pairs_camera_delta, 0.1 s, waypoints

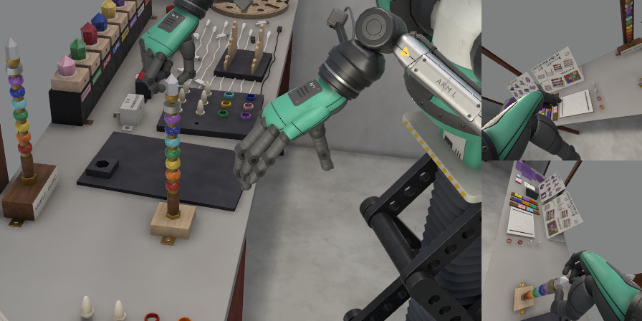R -123 -124 1368, -4 83 55, -71 36 -60, 17, tips 17 24 106, 17 69 108, 6 44 74, -10 40 66, -22 39 59. L 59 9 1043, -3 84 55, 97 -10 21, 96, tips 15 12 123, 21 -106 124, 4 -106 125, -13 -107 122, -28 -104 102. Base. Camera 1751, 4 -84 -55

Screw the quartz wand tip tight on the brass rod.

R: position x=-2 y=+2 z=+1 rotation rx=+1.0 ry=-27.3 rz=-17.7 grip=+1 thumb thumb_x=+0 thumb_y=+1 thumb_z=+1 index index_x=+0 index_y=+0 index_z=+0 middle middle_x=+0 middle_y=+0 middle_z=+0 ring ring_x=+0 ring_y=+0 ring_z=+0 little little_x=+0 little_y=+0 little_z=+0 | L: position x=-1 y=+1 z=+1
